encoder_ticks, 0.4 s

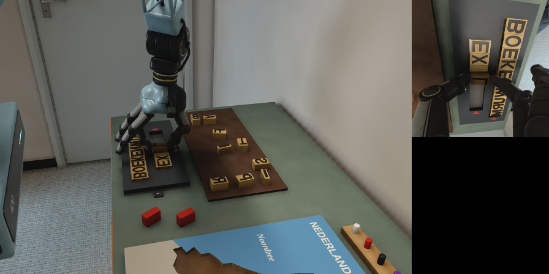R joints -10 38 26 124 -22 28 -120, 475 294 45, -12 4 -99, -98 13 12, 36, tips 0 -32 176, 30 106 171, 0 28 178, -30 106 171. Torso joints 495. Camera 285 -516 536, 32 81 -50, 93 -37 1
1935,2479,2349,3456,1794,2364,684,36,0,-32,176,30,106,171,0,28,178,-30,106,171,495

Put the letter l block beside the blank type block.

1933,2486,2344,3453,1788,2358,685,22,0,-28,175,30,106,171,0,23,176,-30,105,171,495
